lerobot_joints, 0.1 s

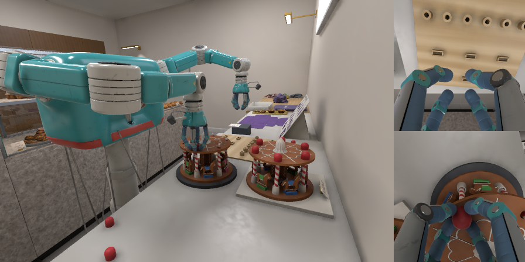R joints 83 18 -74 95 83 -90 -14, 368 23 993, 0 -1 -100, -29 96 -1, 20, tips 0 -14 123, 17 0 123, 0 20 123, -15 0 123. L joints 99 95 -108 104 -74 73 -22, 403 480 1058, -1 -1 -100, 72 -70 0, 26, tips 0 19 123, 20 0 123, 0 -20 123, -19 0 123. Torso joints 516. Base. Camera 671 -536 1224, -45 85 -27, 89 45 -5
{"right_j1.pos": 82.8, "right_j2.pos": 17.9, "right_j3.pos": -73.5, "right_j4.pos": 95.4, "right_j5.pos": 83.0, "right_j6.pos": -90.5, "right_j7.pos": -14.0, "right_grip.pos": 16, "right_thumb_x.pos": 0.0, "right_thumb_y.pos": -14.2, "right_thumb_z.pos": 123.3, "right_index_x.pos": 17.5, "right_index_y.pos": 0.0, "right_index_z.pos": 122.9, "right_middle_x.pos": 0.0, "right_middle_y.pos": 19.7, "right_middle_z.pos": 123.2, "right_ring_x.pos": -14.9, "right_ring_y.pos": 0.0, "right_ring_z.pos": 123.3, "left_j1.pos": 98.5, "left_j2.pos": 95.0, "left_j3.pos": -107.7, "left_j4.pos": 103.8, "left_j5.pos": -74.0, "left_j6.pos": 73.3, "left_j7.pos": -22.1, "left_grip.pos": 20, "left_thumb_x.pos": 0.0, "left_thumb_y.pos": 19.2, "left_thumb_z.pos": 123.2, "left_index_x.pos": 19.7, "left_index_y.pos": 0.0, "left_index_z.pos": 123.3, "left_middle_x.pos": 0.0, "left_middle_y.pos": -19.8, "left_middle_z.pos": 122.9, "left_ring_x.pos": -19.1, "left_ring_y.pos": 0.0, "left_ring_z.pos": 122.7, "t1.pos": 516.5, "forward.pos": 0.0, "left.pos": 0.0, "turn_left.pos": 0.0}

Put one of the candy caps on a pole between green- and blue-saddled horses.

{"right_j1.pos": 82.8, "right_j2.pos": 17.9, "right_j3.pos": -73.6, "right_j4.pos": 95.3, "right_j5.pos": 82.9, "right_j6.pos": -90.4, "right_j7.pos": -14.0, "right_grip.pos": 21, "right_thumb_x.pos": 0.0, "right_thumb_y.pos": -17.2, "right_thumb_z.pos": 123.3, "right_index_x.pos": 20.5, "right_index_y.pos": 0.0, "right_index_z.pos": 122.9, "right_middle_x.pos": 0.0, "right_middle_y.pos": 23.7, "right_middle_z.pos": 123.2, "right_ring_x.pos": -18.9, "right_ring_y.pos": 0.0, "right_ring_z.pos": 123.3, "left_j1.pos": 98.5, "left_j2.pos": 95.0, "left_j3.pos": -107.7, "left_j4.pos": 103.8, "left_j5.pos": -74.0, "left_j6.pos": 73.3, "left_j7.pos": -22.1, "left_grip.pos": 20, "left_thumb_x.pos": 0.0, "left_thumb_y.pos": 19.3, "left_thumb_z.pos": 123.2, "left_index_x.pos": 19.6, "left_index_y.pos": 0.0, "left_index_z.pos": 123.0, "left_middle_x.pos": 0.0, "left_middle_y.pos": -19.9, "left_middle_z.pos": 122.9, "left_ring_x.pos": -19.7, "left_ring_y.pos": 0.0, "left_ring_z.pos": 122.2, "t1.pos": 516.5, "forward.pos": 0.2, "left.pos": 0.0, "turn_left.pos": 0.0}
